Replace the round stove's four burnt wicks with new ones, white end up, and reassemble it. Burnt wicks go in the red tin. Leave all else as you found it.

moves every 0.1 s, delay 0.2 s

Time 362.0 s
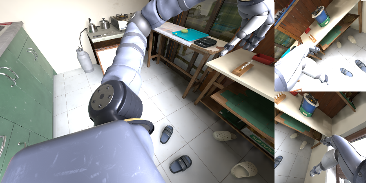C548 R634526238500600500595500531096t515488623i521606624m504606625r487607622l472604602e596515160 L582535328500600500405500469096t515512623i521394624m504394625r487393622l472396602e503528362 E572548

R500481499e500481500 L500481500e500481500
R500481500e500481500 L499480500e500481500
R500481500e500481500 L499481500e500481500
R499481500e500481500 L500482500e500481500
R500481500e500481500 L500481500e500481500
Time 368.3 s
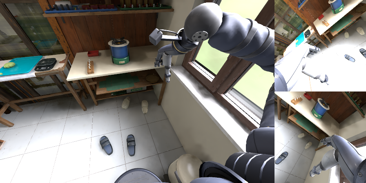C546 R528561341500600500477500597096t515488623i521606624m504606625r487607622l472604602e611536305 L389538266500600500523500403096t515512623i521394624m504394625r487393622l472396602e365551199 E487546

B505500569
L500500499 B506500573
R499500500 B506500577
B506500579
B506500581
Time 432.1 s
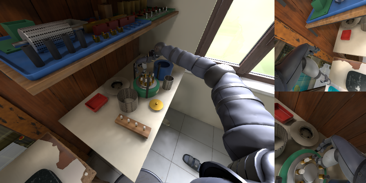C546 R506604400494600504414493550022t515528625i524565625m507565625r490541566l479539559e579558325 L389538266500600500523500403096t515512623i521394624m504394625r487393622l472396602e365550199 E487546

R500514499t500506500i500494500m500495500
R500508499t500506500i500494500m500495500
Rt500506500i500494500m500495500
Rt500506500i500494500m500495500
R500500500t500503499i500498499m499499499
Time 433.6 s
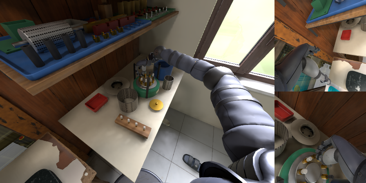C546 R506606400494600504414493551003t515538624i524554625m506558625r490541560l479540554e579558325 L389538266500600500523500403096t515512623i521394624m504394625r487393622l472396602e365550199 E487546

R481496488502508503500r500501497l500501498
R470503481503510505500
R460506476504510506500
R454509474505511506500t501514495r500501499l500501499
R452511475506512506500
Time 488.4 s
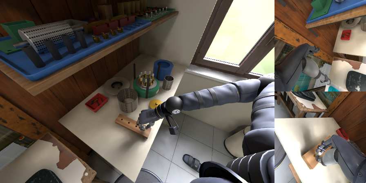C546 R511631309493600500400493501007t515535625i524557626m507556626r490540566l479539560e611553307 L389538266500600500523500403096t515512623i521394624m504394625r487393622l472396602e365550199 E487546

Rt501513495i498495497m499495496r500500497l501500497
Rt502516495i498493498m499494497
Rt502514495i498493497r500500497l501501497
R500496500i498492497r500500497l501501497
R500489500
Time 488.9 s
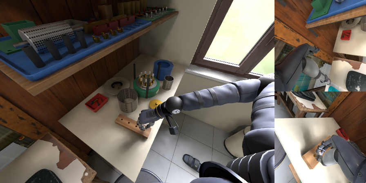C546 R511631310493600500400493501003t515537624i524556626m506554625r490540563l479539557e611553307 L389538266500600500523500403096t515512623i521394624m504394625r487393622l472396602e365550199 E487546

R500480501t501512496i498491497r500500497l500500498
R500472502
R501466509r500501497l500500498e506482494
R502463519500501500500e505480494
R503464530
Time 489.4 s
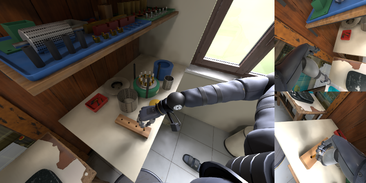C546 R511623310493600500400493501003t515537624i523556626m506554625r490540559l479540554e613550305 L389538266500600500523500403096t515512623i521394624m504394625r487393622l472396602e365550199 E487546

R505467539500502500500r499501499l500501499
R507471544
R510474545499502500500
R513476545500503500500r500501499l500501499
R517478545500503500500e497495502
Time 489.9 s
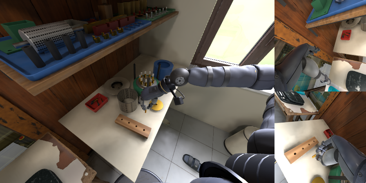C546 R514604328493600501400493504003t515537624i523556626m506554625r490541557l479541552e614543303 L389538266500600500523500403096t515512623i521394624m504394625r487393622l472396602e365550199 E487546

R521480545500504500500e497495502
R523483546500504500500e497498503
R522489547500505500500e494500506
R520494548501505500500e490501510
R516498550501505500500e485501514
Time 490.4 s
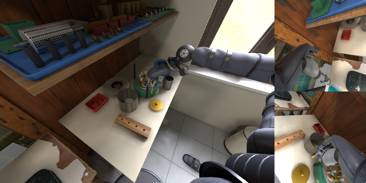C546 R525592356492600500401492511003t515537624i523556626m506554625r490542556l478542551e612541305 L389538266500600500523500403096t515512623i521394624m504394625r487393622l472396602e365551199 E487546

R511503552500505500500e478502519
R507506552500505500500e474505520
R504509550501506500500t500512495i498490496m500496498r500501499e471506521
R502509542501506500500
R501508530501505500500
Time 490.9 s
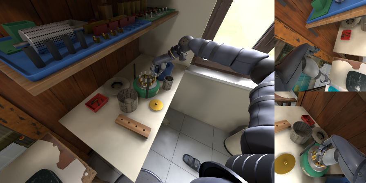C546 R531592381492600501402492519003t515537624i523556626m506554625r490542556l478542551e603543313 L389539266500600500524500403096t515512623i521394624m504394625r487393622l472396602e365550199 E487546

R501506517501504500500
hold
hold
hold
R500500500
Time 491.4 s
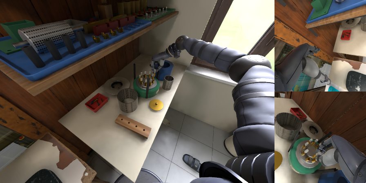C546 R532596395491600502404491527003t514537623i523555625m506554625r490543556l478542551e593545319 L389538266500600500523500403096t515512623i521394624m504394625r487393622l472396602e365550199 E487546

R500505501500500501500
R500512501499500502500
R501516500499500503500t502513497m500496499
R501517500
R501515500500500501500
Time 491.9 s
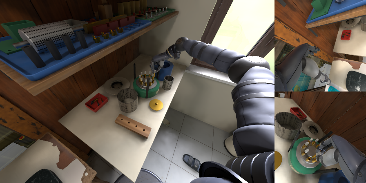C546 R532598395490599502404490527003t514537623i523555625m506554625r490543556l478542551e593547320 L389538266500600500523500403096t515512623i521394624m504394625r487393622l472396602e365550199 E487546

R499512500
R499511500
R500511500
R501512500t503513495m500495497
R500511500e498503502
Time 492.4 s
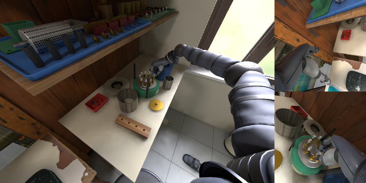C546 R532606395488599501404488527003t514537624i523555625m506554626r490543556l478542551e593552320 L389538266500600500523500403096t515512623i521394624m504394625r487393622l472396602e365550199 E487546

R500508500e499501500
Re500501500
hold
hold
hold
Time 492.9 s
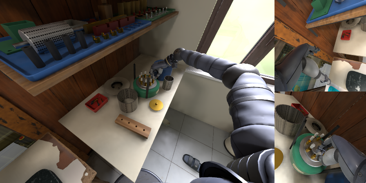C546 R532611395488599501404488527003t514537624i523555625m506554625r490543556l478542551e592554320 L389539266500600500523500403096t515512623i521394624m504394625r487393622l472396602e365550199 E487546

R500500500t502507498i499495498m500498499
R500501500t499500500i500499500m500499500
Rt500498500i500502500m500501500
Rt500497500i500503500m500503500
Rt500497500i500504500m500504500
R500499500t501493500i500508500m500510500r500499502l500499501
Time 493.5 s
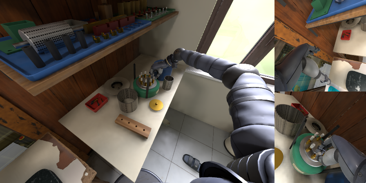C546 R532611395488599501404488527006t514535624i524557626m506555625r490543556l478542551e592554320 L389538266500600500523500403096t515512623i521394624m504394625r487393622l472396602e365550199 E487546

R500492500t501495500r500498506l501497503
R500483499499500501500r500499504l501498505
R498476497500500501500i500501500r500497504
R495471493501499501500r500499505l500500502e507486496
R489467485501499502500l500500502e511483494
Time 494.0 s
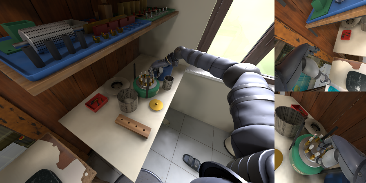C546 R532606395487599501405487527022t515529624i524565626m506565625r490541560l479539555e593551319 L389538266500600500523500403096t515512623i521394624m504394625r487393622l472396602e365550199 E487546

R483466477501499503500r500501504e515482490
R478469469501499505500l500500502e517485489
R475474465501499506500
R474483463502500506500l500500502
R475493463502500507500
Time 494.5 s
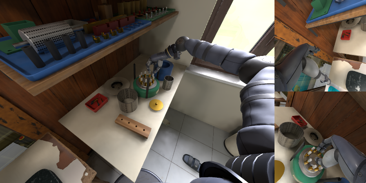C546 R524590385482598503405482525022t515529624i524565626m506565625r490540566l478539557e600544315 L389539266500600500523500403096t515512623i521394624m504394625r487393622l472396602e365550199 E487546

R476504464502500508500
R476515465502500508500e511504491
R477526467502501506500l501500500e508507494
R479534470502502505500e505509497
R484541476501501504500e499511502
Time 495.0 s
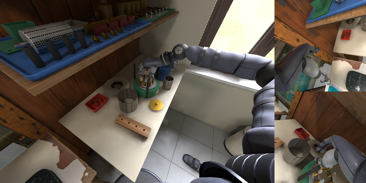C546 R510589365470595507408469524022t515529624i524565626m506565625r490540566l478539559e608543309 L389538266500600500523500403096t515512623i521394624m504394625r487393622l472396602e365550199 E487546

R489543483501501502500
R493536491501501501500
R497526497500501501500
R500513499
R501503500
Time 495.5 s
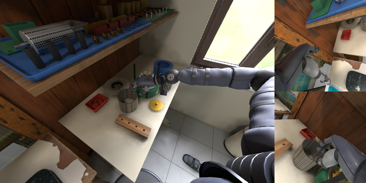C546 R502610354465593511411463526022t515529624i524565626m506565625r490541566l479539559e608550310 L389539266500600500523500403096t515512623i521394624m504394625r487393622l472396602e365551199 E487546

hold
hold
R500508500
R500515500
R500518500
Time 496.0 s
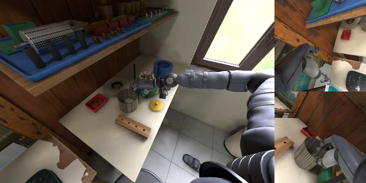C546 R502613354464593511411463526022t515529624i524565626m506565625r490541566l479539559e607553310 L389539266500600500523500403096t515512623i521394624m504394625r487393622l472396602e365551199 E487546

R500519500t500504500i500495500m501496500
R500518500t500505500m501495500
R500515500i500494500m500495500
R500509500t500504500i500494500m500495500
Rt500504500i500494500m500495500
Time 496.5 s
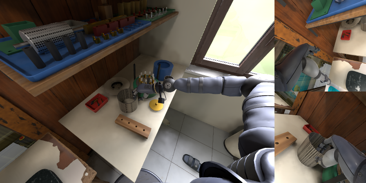C546 R502623354464593510411463526014t515532624i524561626m507561625r490541566l479539559e606560311 L389539266500600500523500403096t515512623i521394624m504394625r487393622l472396602e365551199 E487546

Rt500504500i500494500m500495500
Rt500504500i500494500m500495500
Rt500504500i500499499m500495500
Rt500501500i499497499m500499500
Rt501509497i498494498m499497498r500500499l500500499
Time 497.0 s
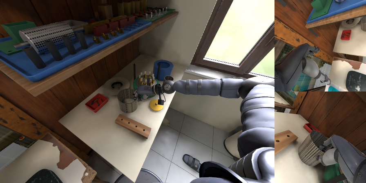C546 R501625354464593510411463526003t515537625i524554627m506554625r490541566l479539559e606560311 L389539266500600500523500403096t515512623i521394624m504394625r487393622l472396602e365551199 E487546

Rt502516493i498490496m499493495r500500497l500500497
R500499500t502515494
R500491500t502515494i498491497m500492496r500500497l501500497e499490502
R500481501r500500497l501501498e501483501
R501467504500502500500t503516494l501501498e504476499
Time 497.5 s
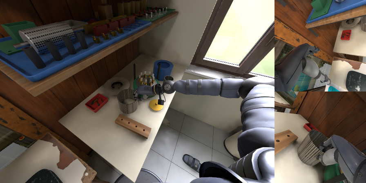C546 R502625354464593510411463526000t515539624i524551625m506553625r490540564l479539557e606560311 L389539266500600500523500403096t515512623i521394624m504394625r487393622l472396602e365551199 E487546

R504456508500503500500t503515495i498493497r500500497l500500498e505474496
R506450513500503500500t503518494i497492497m498492496l500500498e506473494
R507449517500504501500t503520492i497491496m498491495r500500497l500500498
R508450520500505501500t504522491i497490496m499489495l500501498
R509451521500505500500m499489494r499501498
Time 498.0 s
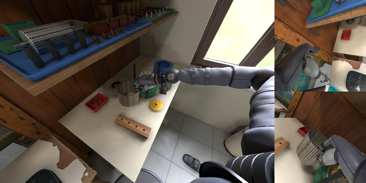C546 R503605358465593512412463529000t514538624i524551626m507553625r491540560l479540554e608547310 L389538266500600500523500403096t515512623i521394624m504394625r487393622l472396602e365550199 E487546

R511452522500506500500e500478496
R512454523500509500500l500501499e500477495
R514458521500512500500r500501499e500478494
R516465519500515500500
R518477517501517500500
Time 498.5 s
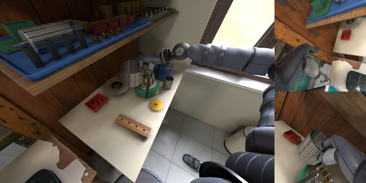C546 R509576371467593517417463542000t514539624i524551626m504552625r490541557l478541551e609533306 L389538266500600500523500403096t515512623i521394624m504394625r487393622l472396602e365550199 E487546

R520490514501518500500i497489495m501491495r500501499
R525504515500517500500e507497492
R528515518500516500500e509512496
R526526518500513501500e508518499
R521531515501509501500
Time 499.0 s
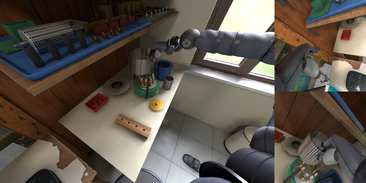C546 R520569380473593526432463564000t514539624i524551625m506552625r490542556l478542551e611527302 L389538266500600500523500403096t515512623i521394624m504394625r487393622l472396602e366550199 E487546

R512529508501506500500
R505523503500504500500
R501512500
R500503500
R500500500501500500500
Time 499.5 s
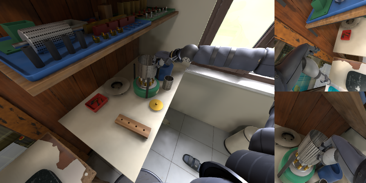C546 R529585386477593529444463574000t514539624i524551625m506553625r490542556l478542551e613535302 L389538266500600500523500403096t515512623i521394624m504394625r487393622l472396602e365550199 E487546

hold
R500499499
R500500500
R501508502498500499500
R502518503496500498500
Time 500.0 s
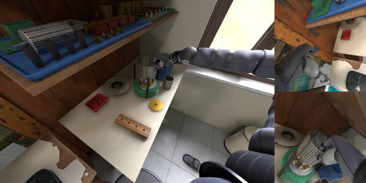C546 R529585386478593530444462574000t514539624i524551625m506553625r490542556l478542551e613536302 L389538266500600500523500403096t515512623i521394624m504394625r487393622l472396602e365550199 E487546

R501527503
R500531501e496509506
R501527500e498510504
R501520499
R500514499
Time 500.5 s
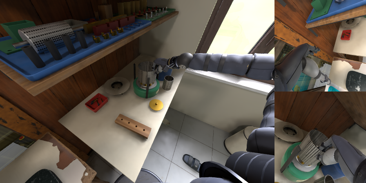C546 R530598387479594526444467576000t514539624i524551625m506553625r490542556l478542551e611539305 L389538266500600500523500403096t515512623i521394624m504394625r487393622l472396602e365550199 E487546

R500509500500500500500t503517494i498492497m499493496
R500504500t501506498i499497499m500497499
R500502500t500499500i500501500m500501500
Rt500498500i500502500m500502500
Rt500497500i500503500m500503500
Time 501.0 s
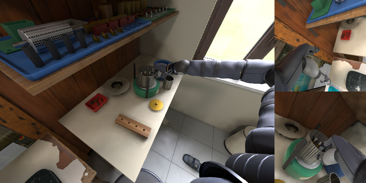C546 R530604387479594526444467576000t514538624i524552626m506553625r490542556l478542551e611542306 L389538266500600500523500403096t515512623i521394624m504394625r487393622l472396602e365550199 E487546

Rt500496500i500504500m500504500
Rt501490500i500512500m500510500r500500503l500500503
Rt501493500r500499504l500499503
Rr500498507l501498506
Rr500499504l500499504
